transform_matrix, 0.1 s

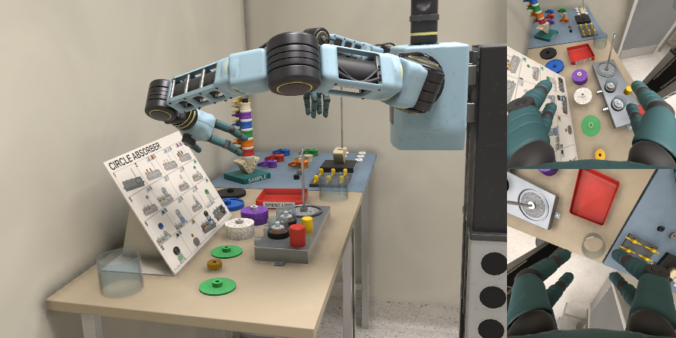R 364 -295 288, 0 1 -100, 42 -91 0, 54, tips 19 -35 131, 19 35 131, -19 34 131, -19 -35 131. L 515 171 279, -22 -80 -56, -96 27 0, 106, tips 19 61 131, 19 -61 131, -19 -61 131, -19 61 131. Base. Camera 69 1327 506, 29 -93 -23, -96 -29 -5
right matrix: 0.908 0.418 0.004 0.364 0.418 -0.908 0.005 -0.295 0.006 -0.003 -1.000 0.288; gripper: 0.054; thumb: 0.019 -0.035 0.131; index: 0.019 0.035 0.131; middle: -0.019 0.034 0.131; ring: -0.019 -0.035 0.131
left matrix: -0.151 -0.964 -0.218 0.515 -0.539 0.265 -0.800 0.171 0.829 -0.003 -0.559 0.279; gripper: 0.106; thumb: 0.019 0.061 0.131; index: 0.019 -0.061 0.131; middle: -0.019 -0.061 0.131; ring: -0.019 0.061 0.131
base: 0.000 0.000 0.000

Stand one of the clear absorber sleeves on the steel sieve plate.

right matrix: 0.908 0.418 0.004 0.364 0.418 -0.908 0.004 -0.295 0.006 -0.002 -1.000 0.288; middle: -0.019 0.035 0.131; ring: -0.019 -0.036 0.131
left matrix: -0.030 -0.999 -0.041 0.546 -0.559 0.050 -0.828 0.218 0.829 -0.002 -0.559 0.273; thumb: 0.019 0.061 0.132
